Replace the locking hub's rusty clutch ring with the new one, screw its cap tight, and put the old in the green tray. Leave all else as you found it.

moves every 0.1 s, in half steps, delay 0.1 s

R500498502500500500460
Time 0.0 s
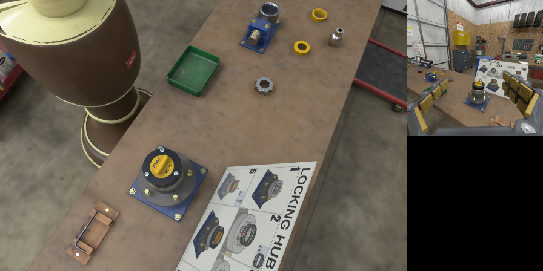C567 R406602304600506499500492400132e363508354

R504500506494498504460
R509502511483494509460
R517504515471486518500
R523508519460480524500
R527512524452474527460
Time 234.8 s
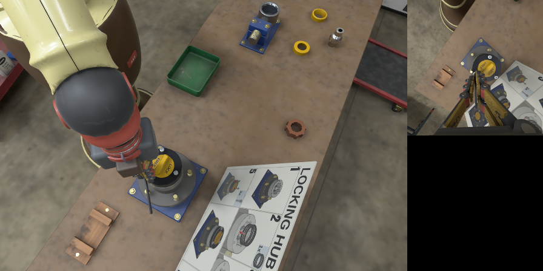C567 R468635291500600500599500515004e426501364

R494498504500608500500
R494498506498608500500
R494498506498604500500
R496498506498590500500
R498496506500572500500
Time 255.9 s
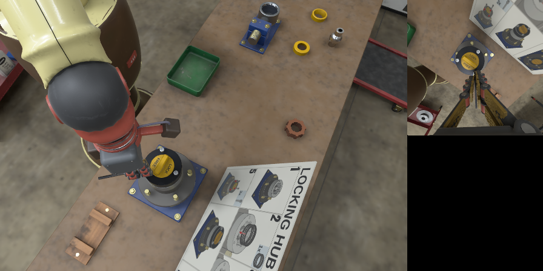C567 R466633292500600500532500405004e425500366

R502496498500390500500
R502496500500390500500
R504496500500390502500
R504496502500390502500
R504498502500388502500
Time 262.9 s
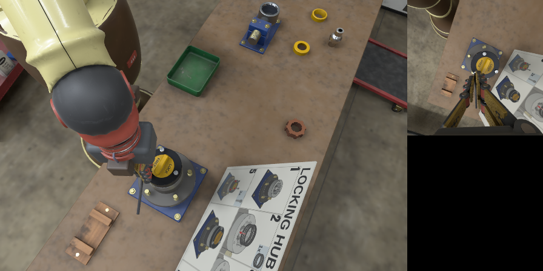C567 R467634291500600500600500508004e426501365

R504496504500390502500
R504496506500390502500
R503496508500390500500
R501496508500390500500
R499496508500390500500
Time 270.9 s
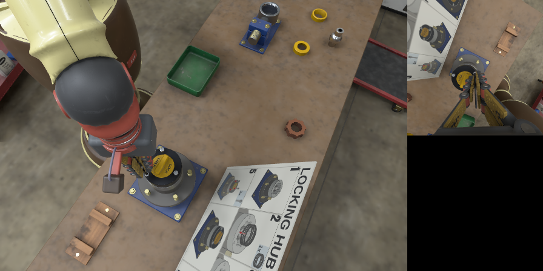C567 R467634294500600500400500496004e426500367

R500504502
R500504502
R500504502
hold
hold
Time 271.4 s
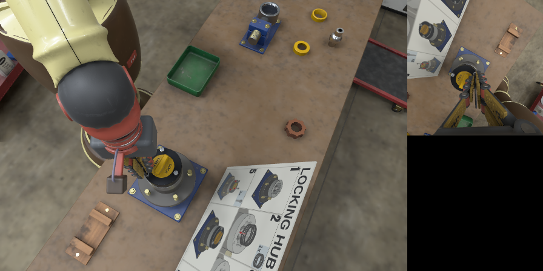C567 R467636294500600500400500495004e426500366

R500498502498526500500
R502498502498552500500
R502498500500564500500
R502496500500564498500
R502496500498564498500
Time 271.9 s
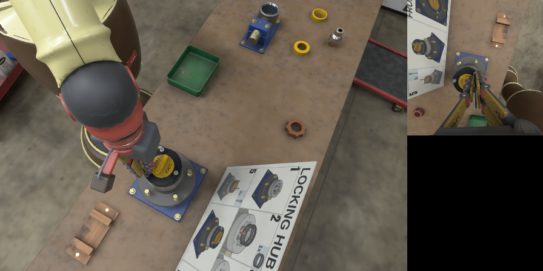C567 R468636294500600500405499530004e427501366

R502496500498566500500
R502496500498566500500
R500498498500564500500
R500496498500564498500
R500496498498564498500
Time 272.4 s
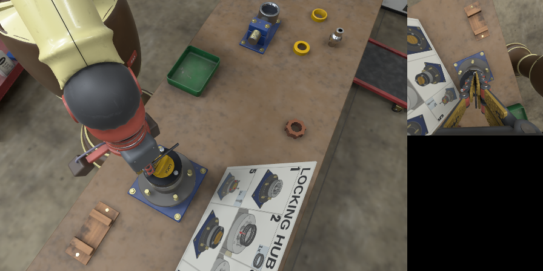C567 R469636294500600501438499578004e427501365

R500498500498558500500
R500498500498554500500
R498498498500552500500
R498498498500552500500
R498498500498552500500
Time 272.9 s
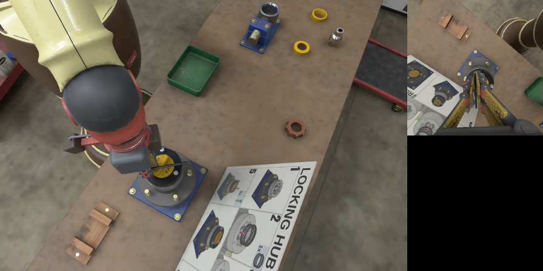C567 R469636293500600501485499599004e427501365

R498498500498552500500
R498498500498552500500
R498498500500552500500
R498498500500552500500
R496498500500552500500
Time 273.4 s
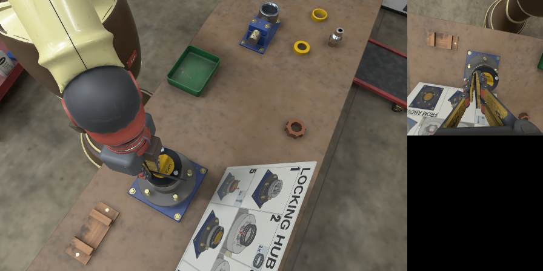C567 R469636292500600500531500595004e427501365

R496498500500540500500
R498498502500528500500
R498498502500522500500
R498498502500520498500
R498498502500520498500
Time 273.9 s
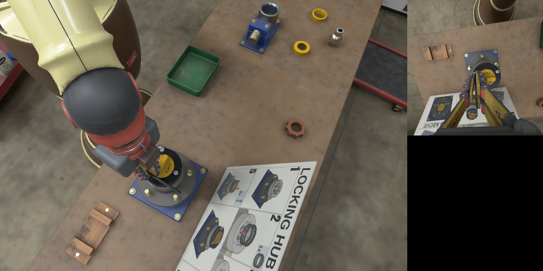C567 R469636292500600500556500583004e427502364

R498498502500520500500
R498498502500522500500
R498498502500522500500
R498498502500522498500
R498498502500520498500
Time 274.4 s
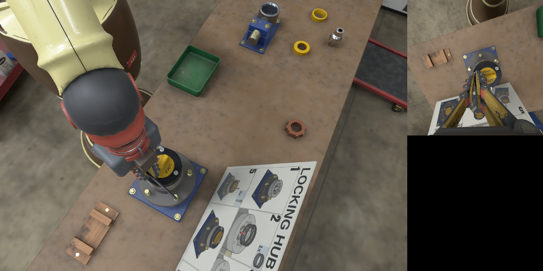C567 R469636292499600500568501573004e427502364

R498498502500520498500
R498498502500522500500
R498498502500522500500
R500496502500496500500
hold
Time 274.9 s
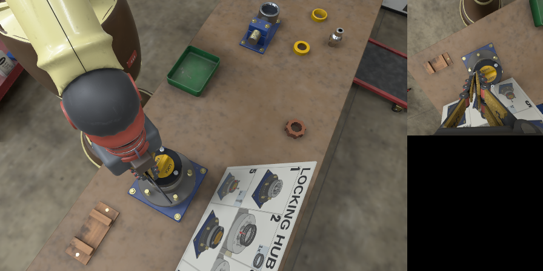C567 R468636291499600500577501563004e427502364

hold
hold
hold
R498496504498488498500
R498494504498476498500
R498488504500476498500
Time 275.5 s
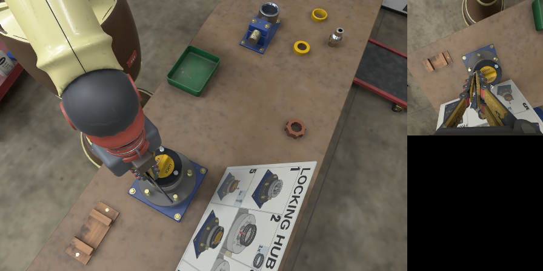C567 R469636292500600500572500569004e427501364

R500482504500480500500
R500480504500470500500
R500480506500454502500
R501478508500442502500
R503478510500436500500
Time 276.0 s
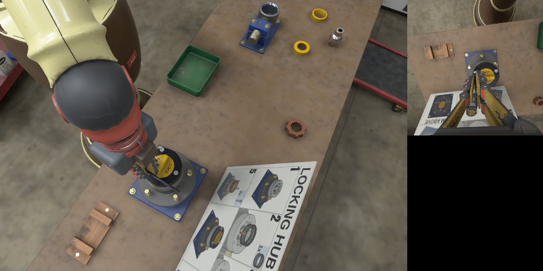C567 R469632292501600500549500587004e426500366

R505484516500432500500
R508492525500426500500
R514496531500424500500
R516496537500424500500
R515496541500424500500
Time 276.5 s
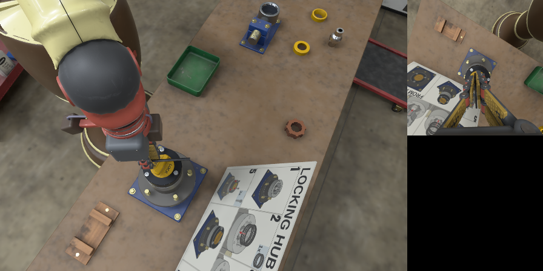C567 R471630297501600500487500599004e426498370

R515496541500422500500
R514498539500422500500
R512498533500424500500
R508500527500430500500
R505504518500438500500
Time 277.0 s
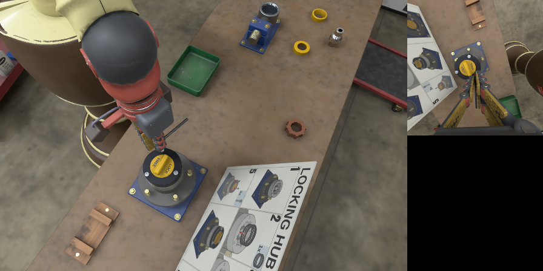C567 R475630306501600500425501567004e426496375

R499506510500446500500
R498506504500454500500
R496506504500462500500
R498504504498472500500
R498502504498484500500
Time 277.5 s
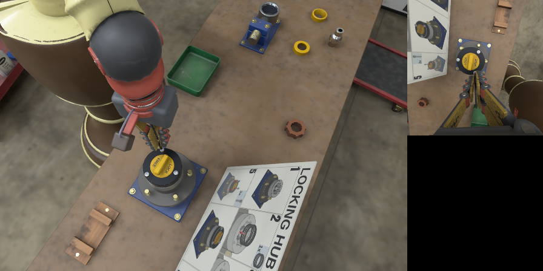C567 R475632308501600500403500525004e427496375

hold
hold
R500498502
hold
hold
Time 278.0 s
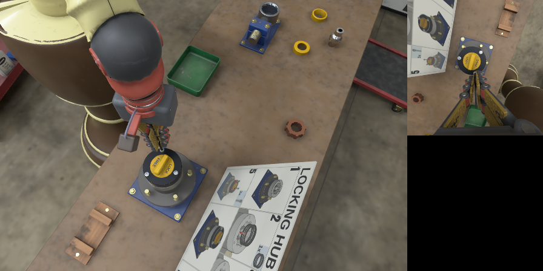C567 R475633308501600500402501518004e427496375

hold
R498496502
hold
R498500502
R500502502
R500502502
R500504502
hold
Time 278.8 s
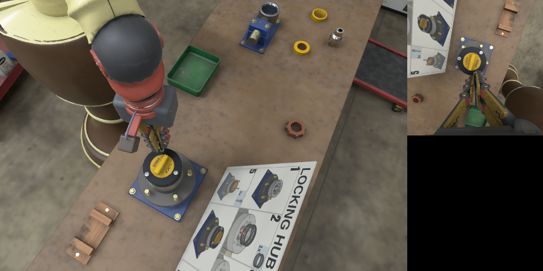C567 R475634308501600499402501518004e427497375

hold
R498502502500514500500
R498502502500526500500
R498502502500506500500
R496502504500480500500
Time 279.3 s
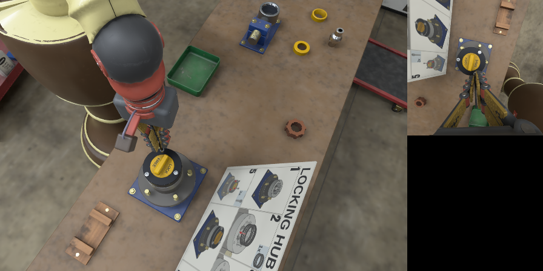C567 R475634308500600499404501527004e428497375

R496502504500466500500
R496504504500466500500
R498504502500492500500
R498504502500518500500
R500504502502520500500
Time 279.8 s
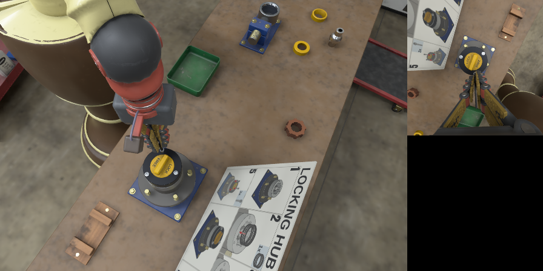C567 R475634308501600499400501509004e427497375

hold
R498504504500502500500
hold
hold
R498502504500516500500
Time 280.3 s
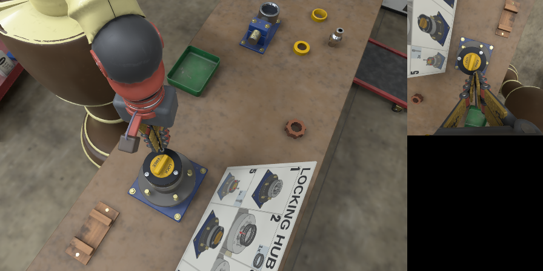C567 R475634308501600499402501518004e428497375

R498502504502526500500
R498502504502506500500
R496502504500480500500
R496502506500466500500
R496504504500466500500
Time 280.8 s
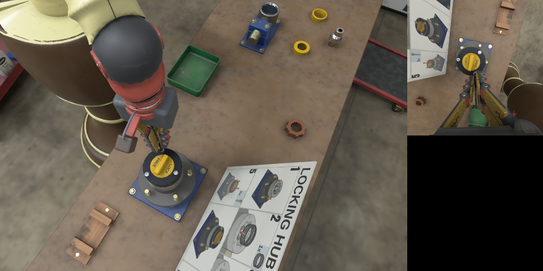C567 R475634308501600500402501521004e427497375

R498504504500492500500
R500504504500518500500
R500504504500520500500
hold
hold
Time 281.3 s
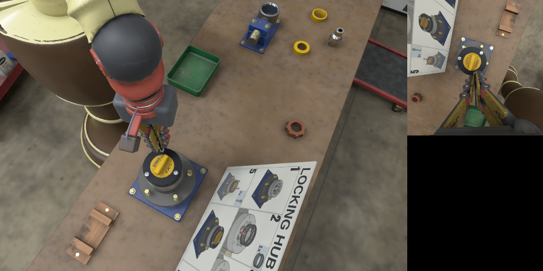C567 R475634308501600499401501517004e427497375

R498496502502500500500
R498492500
R498492500
hold
R498496504
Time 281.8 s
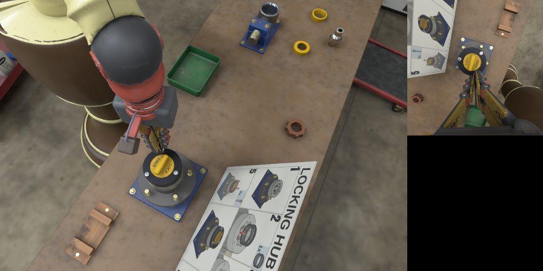C567 R475633308500600500402500518004e427497375

hold
hold
hold
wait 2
R500498506
R500500506
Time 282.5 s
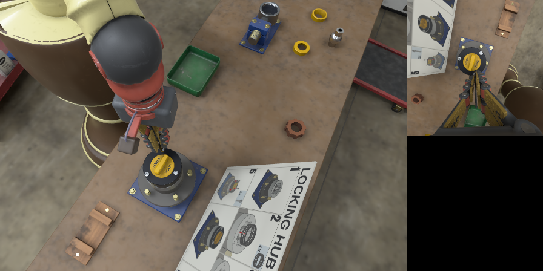C567 R475633308500600500402500518004e427497375

R500500504
R498502502
R498504502
hold
hold
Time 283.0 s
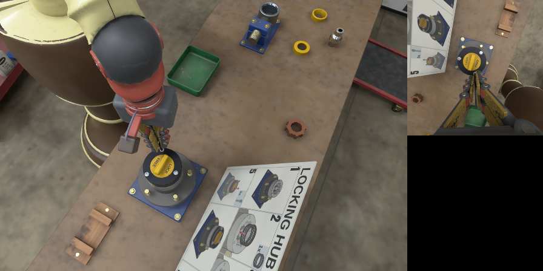C567 R475634308500600500402501518004e427497374

R500502502500516500500
R500502502500526500500
R498502504500506500500
R498502504500478500500
R496502504500464500500
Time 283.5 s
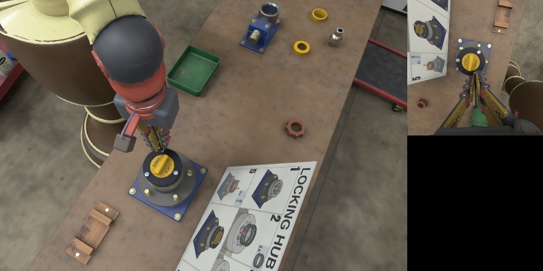C567 R475634308500600500403500526004e428497374

R496504504500468500500
R498504504500494500500
R500504502500518500500
R500504502500518500500
hold
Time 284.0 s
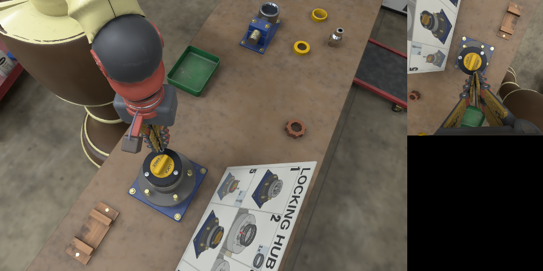C567 R475634308500600499401500514004e428497375

R498504504500502498500
hold
hold
hold
R498496504
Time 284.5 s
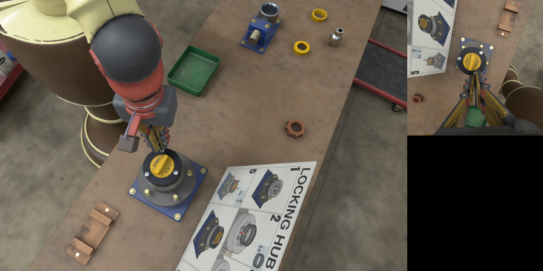C567 R475634308501600499402501518004e427497375

R498492504
hold
hold
hold
R500496502
